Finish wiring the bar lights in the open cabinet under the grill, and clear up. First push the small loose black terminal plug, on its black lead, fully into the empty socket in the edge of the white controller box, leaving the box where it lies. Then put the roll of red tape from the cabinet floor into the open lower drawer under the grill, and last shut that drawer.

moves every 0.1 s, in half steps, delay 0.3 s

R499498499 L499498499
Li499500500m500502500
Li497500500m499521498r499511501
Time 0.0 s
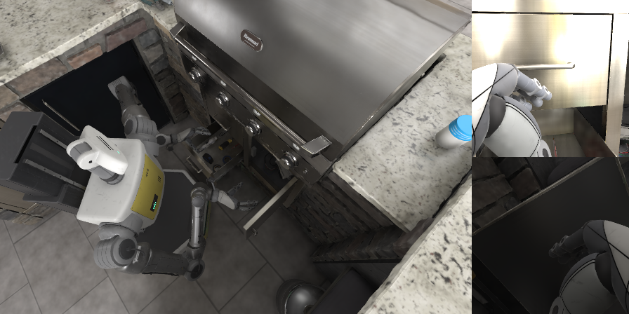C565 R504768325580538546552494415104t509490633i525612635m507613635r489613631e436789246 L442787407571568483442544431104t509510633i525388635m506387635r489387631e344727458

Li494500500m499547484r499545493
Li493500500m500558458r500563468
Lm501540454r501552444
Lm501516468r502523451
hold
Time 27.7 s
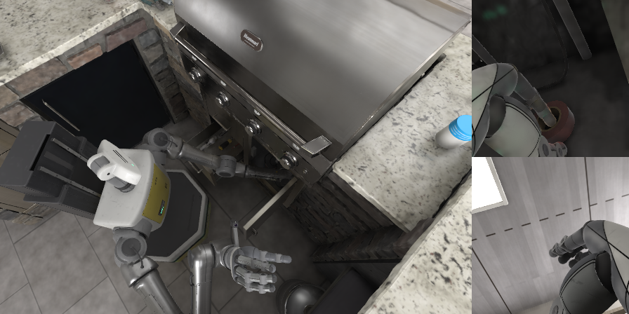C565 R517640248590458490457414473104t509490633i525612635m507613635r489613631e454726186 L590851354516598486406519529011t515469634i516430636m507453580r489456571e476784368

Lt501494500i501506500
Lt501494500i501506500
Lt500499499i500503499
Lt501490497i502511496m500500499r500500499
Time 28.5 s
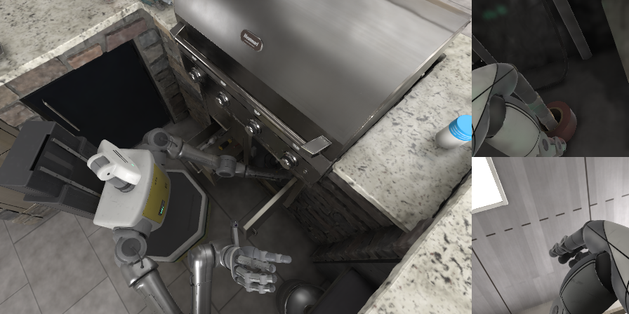C565 R517640248590458490457414473104t509490633i525612635m507613635r489613631e454726186 L590851354516598486406519529002t516464634i518440636m507453579r489456570e476784368

Lt502477492m500500497r500500497
Lt502477492m500500497r500499497
Lt502477491m500500497r500499497
Lt502477491m500500497r500499497
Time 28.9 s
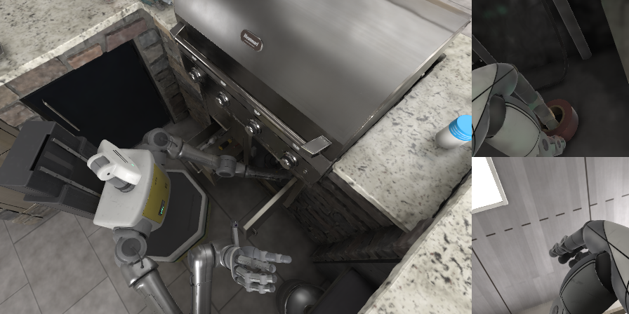C565 R517640248590458490457414473104t509490633i525612635m507613635r489613631e454726186 L590851354516598486406519529000t516463634i519440635m507453575r489456566e476784368

Lt503477491m500500497r500499497
Lt503477491m500499497
Lt503477491r500499498
L497496503t503478491m500499498r500499499
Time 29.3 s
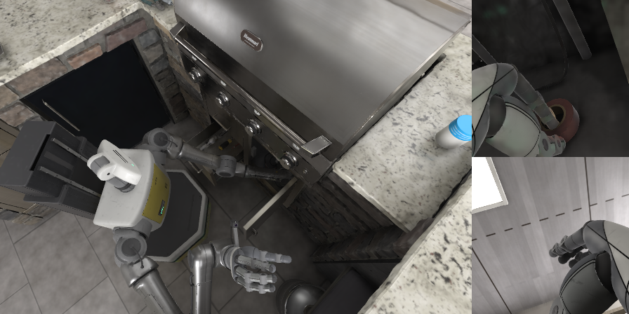C565 R517640248590458490457414473104t509490633i525612635m507613635r489613631e454726186 L590851354516598486406519529000t516463634i519440635m507453571r489455562e476784368

Lt503478491m500499499
Lt503477491
R497496503 Lt503477492
R497490503e501494501 L499490499e504486502
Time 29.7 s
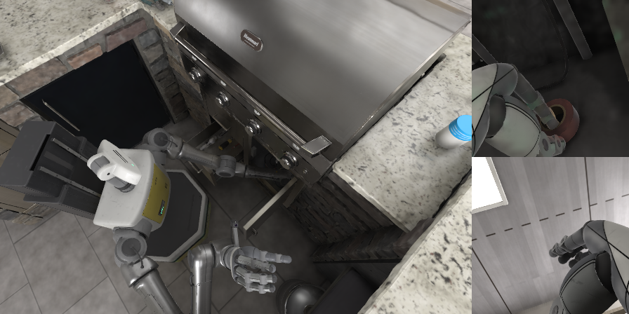C565 R517640248590458490457414473104t509490633i525612635m507613635r489613631e454726186 L590851354516598486406519529001t516463634i520440635m507452568r489454560e476785368

R499476501e500482500 L499476499e504474502
R497464500e500468500 L499462501e504460499
R496454501e501460501 L497452503e501458499
R497444503e503454503 L497444500e500460500
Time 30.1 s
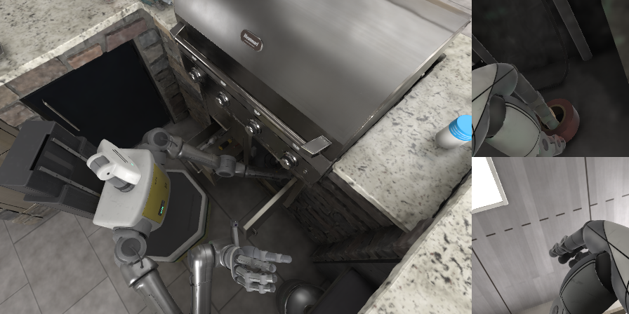C565 R517638248590458490457414473104t509490633i525612635m507613635r489613631e454725187 L590850354516598486406519529001t516463634i520440635m507451567r489454560e476784368

R499448501e503456503 L497450500e501458501
R499454501e501460501 L499452499e503454500
R499458501e501462501 L500456500e506452500
R497458503e501462501 L499458501e506454500
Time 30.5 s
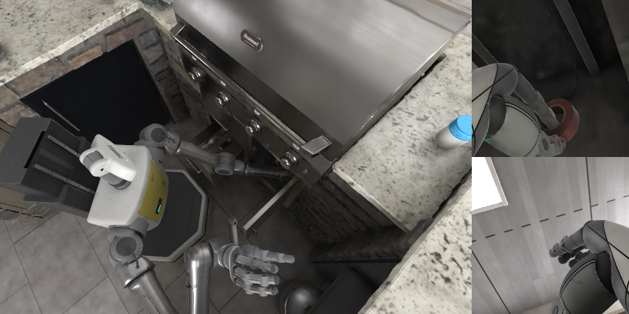C565 R517628248590458490457414473104t509490633i525612635m507613635r489613631e455716187 L590839354516598486406519529001t516463634i520440635m507451567r489454560e475777368

R497458503e501464501 L499458501e503454500
R497458503e501462501 L497458500e503454500
R499456501e501460501 L497456500e504454499
R499456501e501462501 L497456500e504454499
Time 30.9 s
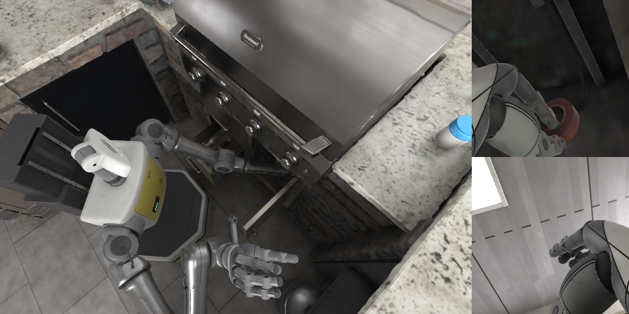C565 R517619248590458490457414473104t509490633i525612635m507613635r489613631e455706187 L590830354516598486406519529001t516463634i520440635m507451567r489454560e475767368

R497460503e500464500 L499458499e506452500
R497468503e500468500 L499466501e508448500
R499478501e500480500 L499478501t506477491e508458500
Le506480500
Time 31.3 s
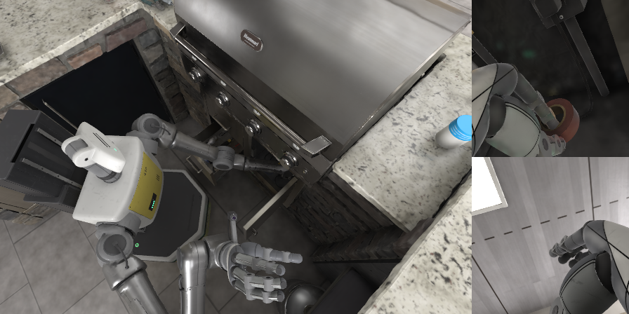C565 R517610248590458490457414473104t509490633i525612635m507613635r489613631e455697187 L590821354516598486406519529001t516463634i520440635m507451567r489454560e475758368

Lt506477491
Lt506477491
Lt506477491
Lt506477491
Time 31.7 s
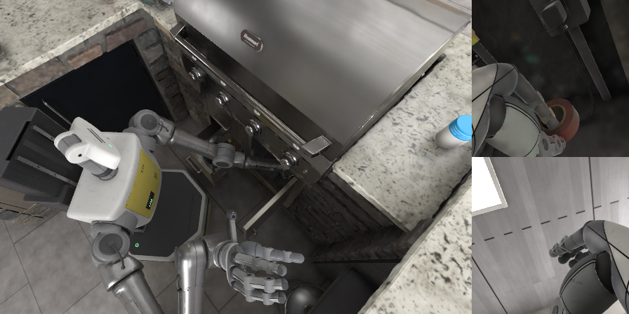C565 R517606248590458490457414473104t509490633i525612635m507613635r489613631e454692186 L590818354516598486406519529001t516463634i520440636m507451567r489454560e476751368

L497494503501500499500t506477491
L493490507506504495500t507477491
L485486508510508488500t507477491
L474480507514512482500t507477491
L463474510518514481500t507477491
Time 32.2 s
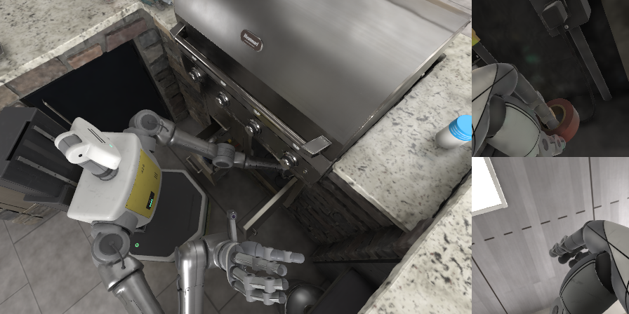C565 R517606248590458490457414473104t509490633i525612635m507613635r489613631e454692186 L590817354516598486406519529001t516463634i520440636m507451567r489454560e475752368

L447468510519516480500t507477491e428568534
L433462510521518478500t507477491e418570561
R497498503 L420458508522518480500t507477491e414562581
L412454505521516481500t507477491e418548594
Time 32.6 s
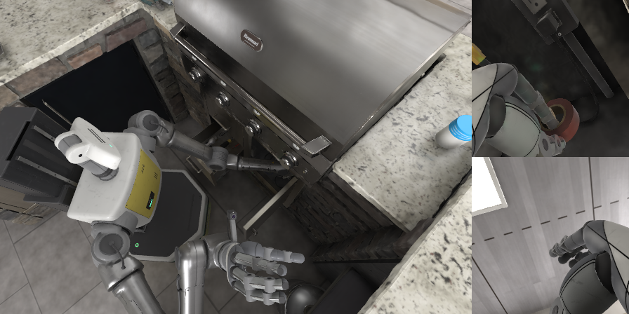C565 R517606248590458490457414474104t509490633i525612635m507613635r489613631e454692186 L586813356526596495412526539001t516463634i520440636m507451567r489454560e465763369

L410448496515512481500t508477491e424534594
L411444489508510482500t508477491e428528569
L414440489502508482500t508477491e430526539
L414436492501508483500t508477491e429522527
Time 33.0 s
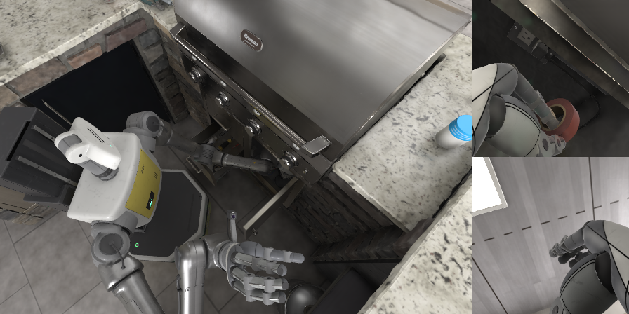C565 R517606248590458490457414474104t509490633i525612635m507613635r489613631e454692186 L569804359542591508422531554001t516463634i520440636m507451567r489454560e446777385

L414434498501508483500t508477491
L412444507501508486500t508477491
L407462517496504493500t508477491
L405484530492500497500t509477491
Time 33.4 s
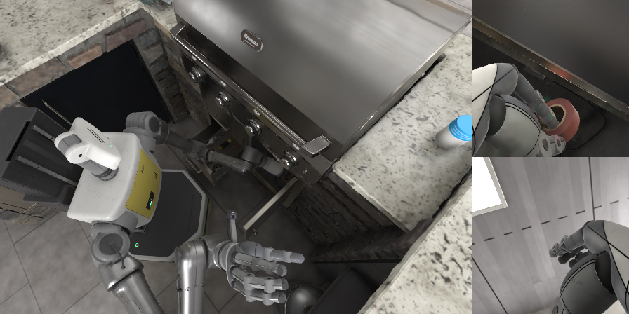C565 R517606248590458490457414474104t509490633i525612635m507613635r489613631e454692186 L551790356555583509430539560001t516463634i520440636m507451567r489454560e429783395

L410510544487496501500t509477491
L414526554483492505500t509477491
L415528558484492506500t509477491
L414524560484494506500t509477491
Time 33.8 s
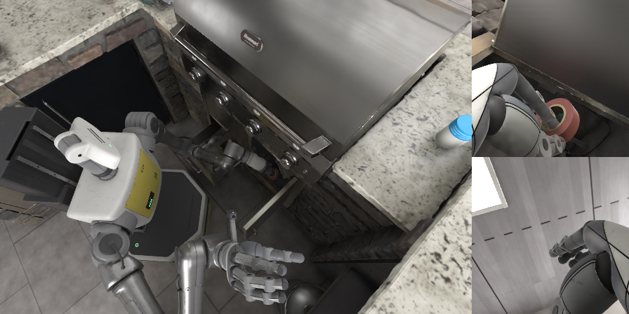C565 R517606248590458490457414474104t509490633i525612635m507613635r489613631e454692186 L531781359561579505435546561001t516463634i520440636m507451567r489454560e411786402

L411522557481496506500t509477491
L410518553478496509500t509477491
L407516547474498513500t509477491i502521491e399458544
L409514543471498513500t510477491e402452541
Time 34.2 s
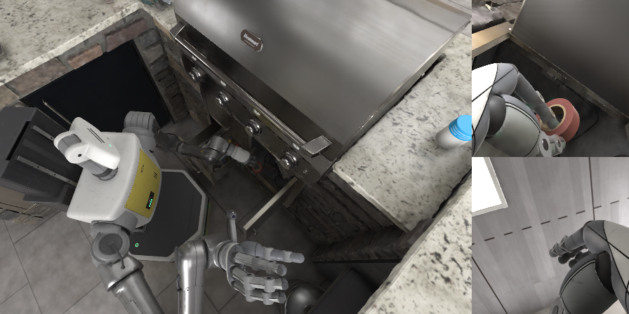C565 R517606248590458490457414474104t509490633i525612635m507613635r489613631e454692186 L511787371558582498430550551001t516463634i520440636m507451567r489454560e386785409

L413508536468494513500t510477491e406446537
L416504536468490513500t510477491i504521491e411442533
L417504546472488514500t510477491e412436529
L421510556484488518500t510477491e422432528
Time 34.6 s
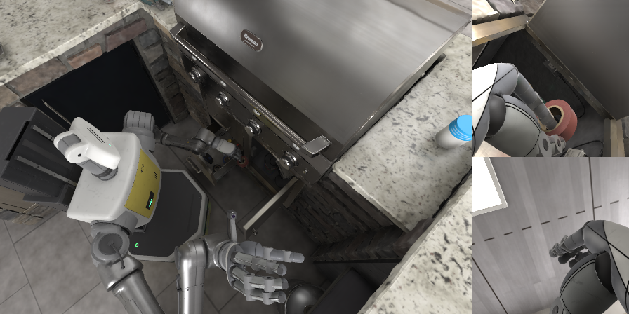C565 R517606248590458490457414474104t509490633i525612635m507613635r489613631e454692187 L491791381552584484425553540001t516463634i517440636m507451567r489454560e363776418

L429524562500492521500t510477491e441436530
L441538560513498523500t510477491e465450532
L457546550522504524500t510477491
L471550543526508525500t510477491
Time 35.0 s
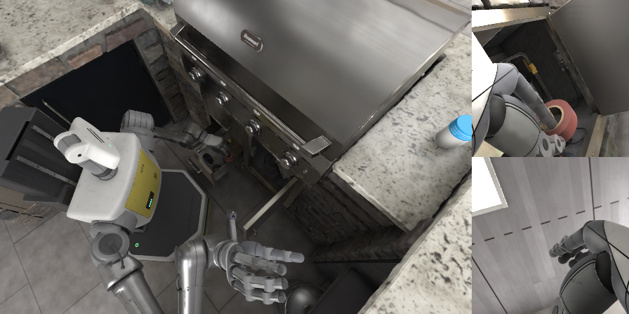C565 R517606248590458490457414474104t509490633i525612635m507613635r489613631e454692187 L472792390544585471417551523001t516462634i518440636m507451567r489454560e344761424

L481550539526510525500t510477491
L487552539523512525500t510477491
L488558541520512528500t510477491
L487566542519508529500t510477491
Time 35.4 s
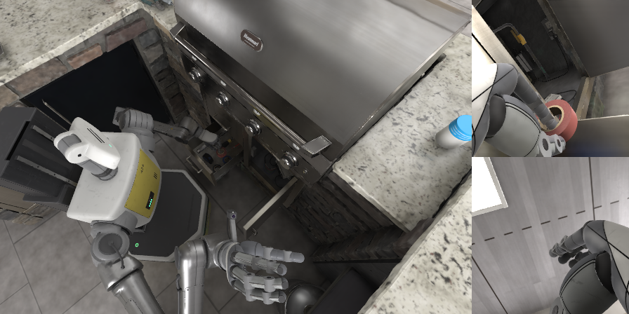C565 R517606248590458490457414474104t509490633i525612635m507613635r489613631e455692187 L461803402528595483410532530001t516462634i518440636m507451567r489454560e340753432

L485572543513504529500t510477491
L484570539506502527500t510477491
L482562525500500521500t510477491e529506511
L483552511499500514500t510477491e516512496
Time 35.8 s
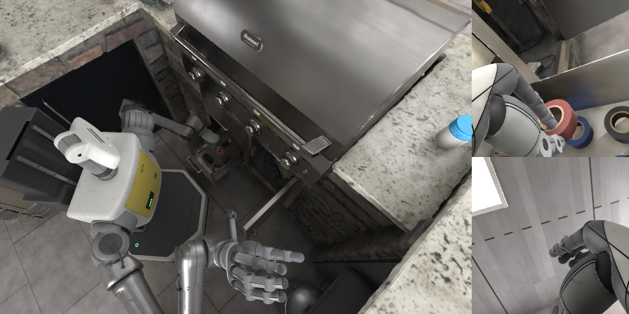C565 R517606248590458490457414474104t509490633i525612635m507613635r489613631e455692187 L458817412506600497409507540001t516462634i518440636m507451567r489454560e348750442

L486538502500500508500t510477491e510510496
L487524498500500506500t510477491
Lt510477491
L499500499t510477491
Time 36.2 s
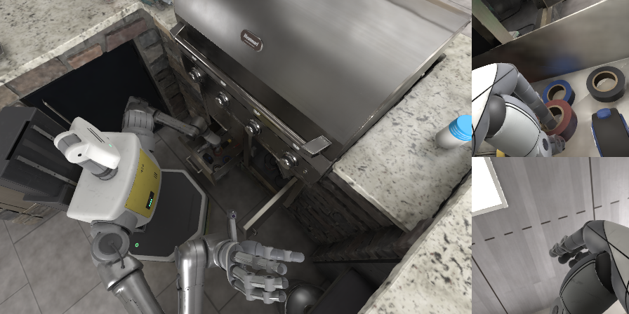C565 R517606248590458490457414474104t509490633i525612635m507613635r489613631e454692187 L453831417490599498409492541001t516462634i518440636m507451567r489454560e355751445

Lt510477491
Lt510477491
Lt510477491
Lt510477491
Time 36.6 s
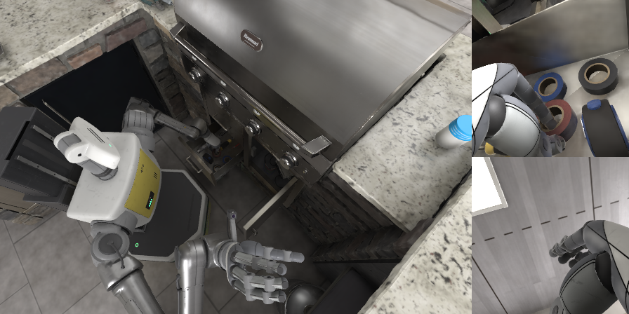C565 R517606248590458490457414474104t509490633i525612635m507613635r489613631e454692187 L452834417487599498409489541001t516462634i518440636m507451567r489454560e356751445

L500500500t510477491
Lt510477491
L501498499t510477491
Lt510477491
L500498500t510477491
Lt510477491
L499506501t510477491
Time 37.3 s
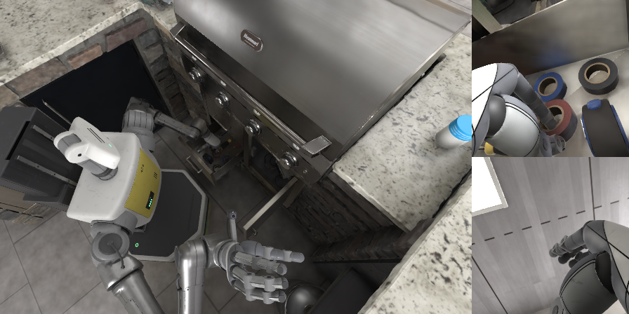C565 R517606248590458490457414474104t509490633i525612635m507613635r489613631e455692187 L452835417488599498409489541001t516462634i518440636m507451567r489454560e356752444

L499516501t510477491
L500520500t510477491
L500522500t510477491
L500522500t510477491
L499520501t510477491
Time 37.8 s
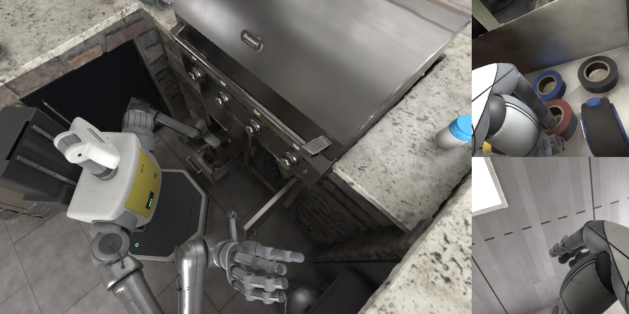C565 R517606248590458490457414474104t509490633i525612635m507613635r489613631e455692187 L452836417487599498409489541001t516462634i518440636m507451567r489454560e356752444

L500516500t510477491
L500512500t509477491
Lt509477491
L500502500t509476491
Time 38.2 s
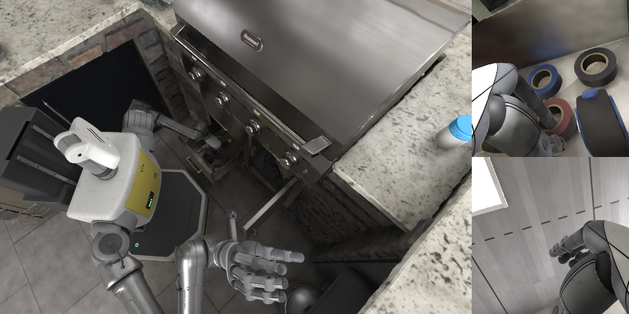C565 R517606248590458490457414474104t509490633i525612635m507613635r489613631e454692187 L452841417487599498409489541001t516463634i518440635m507451567r489454560e357754443

Lt509476491i503519492
Lt510476491
L500500500499500501500t509479493i503516494
Lt504491498i501507498
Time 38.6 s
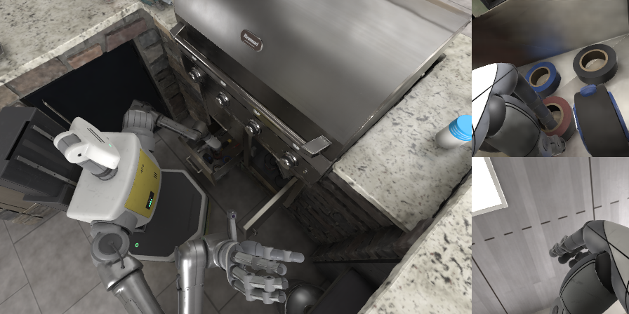C565 R517606248590458490457414474104t509490633i525612635m507613635r489613631e454692187 L452843417488599498409490541001t516464634i518441635m507451567r489454560e358755442

Lt500500499i500499500
Lt500500499
Li500499500
Lt500499500i500499500
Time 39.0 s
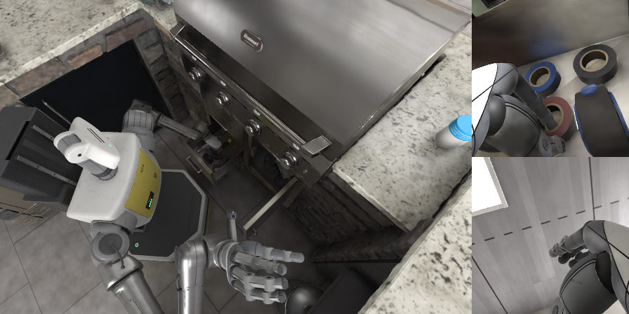C565 R517606248590458490457414474104t509490633i525612635m507613635r489613631e454692187 L452843417487599497409490541002t516465635i518441635m507451567r489454560e358755443

Lt500501500i500498500
Lt499505500i499492500m500500502r500501502
Li498491500m500502504r500501506
Lt500502500i499494500m500502508r500501506
Lt500499500m500501504r500501506
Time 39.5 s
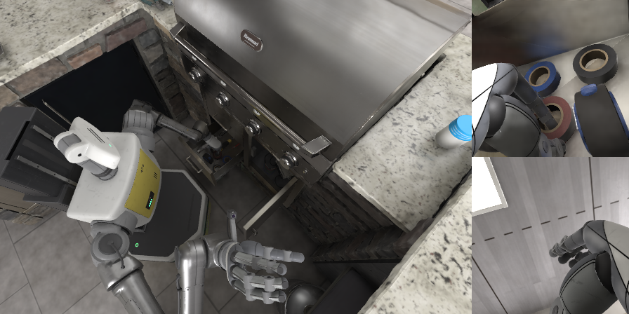C565 R517606248590458490457414474104t509490633i525612635m507613635r489613631e455692187 L452843417487599497409489541005t516466634i518438635m507451568r489454560e358755443

Lt500498500m500502505r500501505
Lm500501504r500501504
Lt500499500
hold
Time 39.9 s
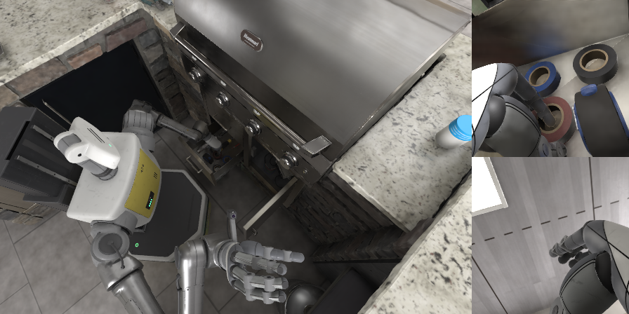C565 R517606248590458490457414474104t509490633i525612635m507613635r489613631e455692187 L452843417487599497409489541012t515470634i516430635m507453574r489455567e358755443

Lm500499502r500500501
L504484496499504496500
L512462492496508493500
L518442487494512487500m499499501
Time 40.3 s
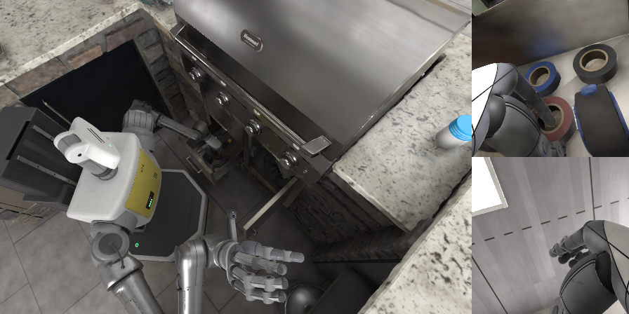C565 R517606248590458490457414474104t509490633i525612635m507613635r489613631e455692187 L452843417487599497409489541010t515469634i516430635m507454578r489456571e358755443

L522428480489516483500
L516424470488518478500
L506428462490520477500
L499434457490520474500e486462521
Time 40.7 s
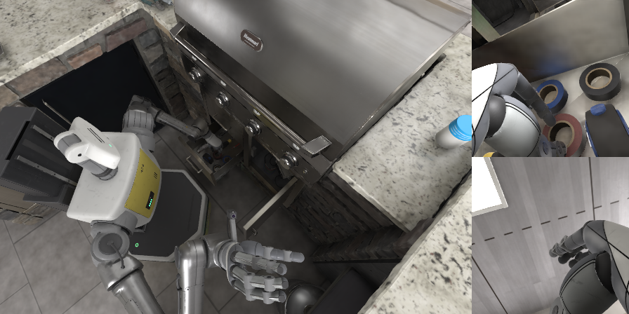C565 R517606248590458490457414474104t509490633i525612635m507613635r489613631e454692187 L455834415494600495412498548010t515468634i517430635m507453580r489456571e358751447

L494442454490518471500e482466513
L491448457493516471500e483466511
L489450458494516470500e484468509
L489454458494514467500e483472508
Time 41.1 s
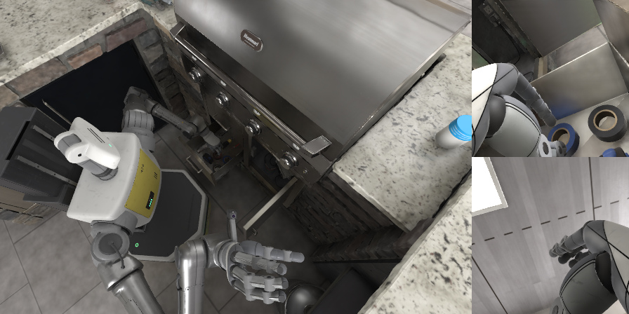C565 R517606248590458490457414474104t509490633i525612635m507613635r489613631e455692187 L458819406512599487422517560011t515468634i517430635m506453580r489456571e357741453

L489456461494512467500e484474506
L490456463494510467500
L490458463496508466500
L489460464499506466500
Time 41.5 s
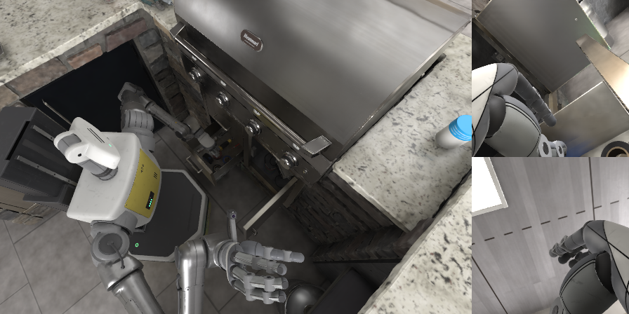C565 R517606248590458490457414474104t509490633i525612635m507613635r489613631e455692187 L456808397533593482435536567011t515468634i517430635m506453580r489456571e352735454

L490460466497504464500
L490462466496502466500
L489466464496500466500
L486466461495496464500
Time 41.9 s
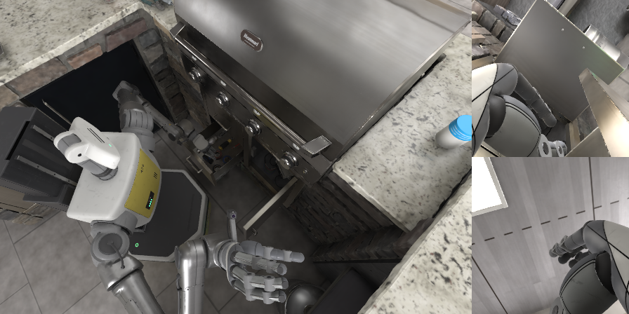C565 R517606248590458490457414474104t509490633i525612635m507613635r489613631e455692187 L455798389554581478450552570011t515468634i517430635m506453580r489456571e348732454

L482466460492494467500
L474468451489492470500
L463474442484488474500
L454510450486488488500e465524456
